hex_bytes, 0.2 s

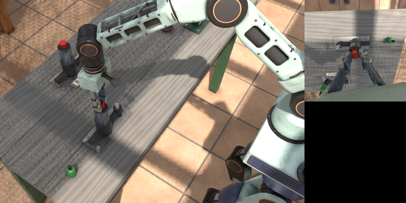R -139 894 614, 0 100 0, -34 0 -94, 26. Base. Camera 1882, 3 82 57, 100 -4 0

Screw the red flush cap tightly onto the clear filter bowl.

800800800801804D7CD87800800800
